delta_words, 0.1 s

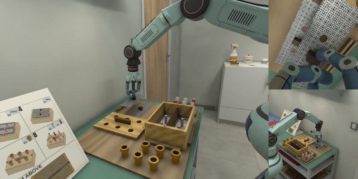R -18 293 811, -3 100 2, -88 -4 47, 17, tips 0 22 118, 13 6 148, -12 7 148. Base. Camera 399, -2 30 95, 100 5 0

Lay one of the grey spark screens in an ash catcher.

R right 26 up 15 near 39 tipaway 0 close 15t500500500i485498493m515499493
